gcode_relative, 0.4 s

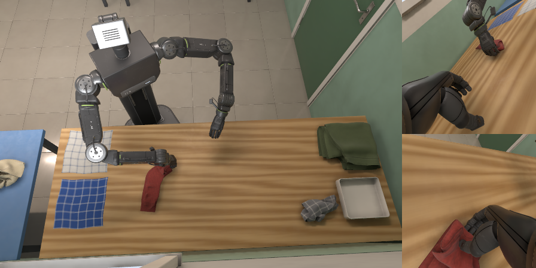R 468 -71 798, 1 -41 -91, -2 91 -42, 18, tips 13 25 104, 18 55 105, 3 57 105, -10 54 102, -23 56 92. L 475 241 902, 8 -12 -99, -57 81 -14, 52, tips 12 -7 105, 18 -71 105, 3 -72 105, -11 -72 102, -23 -72 92. Base. Camera 909 -119 2217, -32 20 -92, 54 84 0

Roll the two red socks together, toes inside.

T1 G91 G1 X0.4 Y-1.2 Z-0.2 A-3.3 B0.0 C0.1 S0.0
T1 M100 (thumb) 0.5 4.9 -0.5
T1 M100 (index) 0.0 -3.8 -0.8
T1 M100 (middle) 0.0 -2.2 0.1
T1 M100 (ring) 0.0 -1.0 0.1
T1 M100 (little) -0.1 -1.4 0.0
T2 G91 G1 X0.0 Y0.0 Z0.0 A0.0 B0.0 C0.0 S52.4
